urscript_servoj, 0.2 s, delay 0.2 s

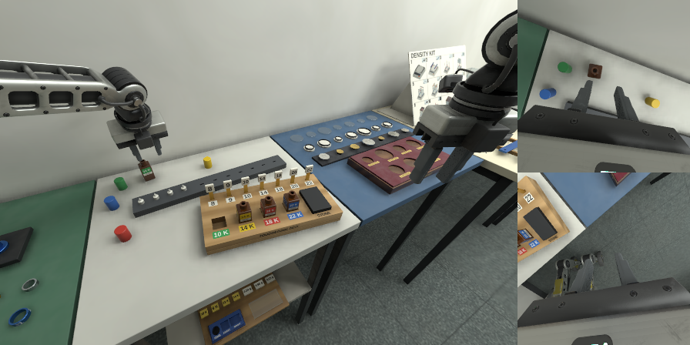R joints 127 66 -115 108 -74 94 39, 400 -322 1002, 0 0 -100, 0 -100 0, 40. L joints 109 34 -122 74 -92 66 73, 612 279 923, 35 21 -91, 52 -85 0, 40. Torso joints 355. Base. Camera 126 -3 1240, 78 -3 -63, -4 -100 0
servoj([2.2133, 1.1529, -2.0139, 1.8810, -1.2914, 1.6421, 0.6776]) # right
rq_move(162) # right
servoj([1.9027, 0.5874, -2.1322, 1.2984, -1.6048, 1.1479, 1.2720]) # left
rq_move(162) # left
set_torso([0.355])
set_base([0.000, 0.000, 0.0000])

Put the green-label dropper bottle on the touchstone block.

servoj([1.8495, 0.6018, -2.1289, 1.1853, -1.5979, 1.1178, 1.1926]) # left
set_base([0.000, 0.000, 0.0001])
